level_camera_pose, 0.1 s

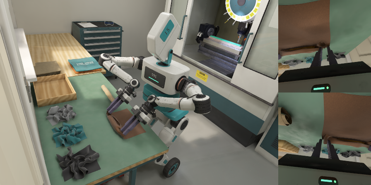R -139 798 1064, -63 68 -37, 50 -1 -87, 23. L -24 798 864, -64 68 -36, 49 0 -87, 23. Base. Camera 837, 4 51 86, 100 -8 0
R465700516437568463550499413023 L494700466436568464549500413023 B500500500

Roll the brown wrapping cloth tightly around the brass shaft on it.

R465696517440572465547496412023 L494696465439572465546496411023
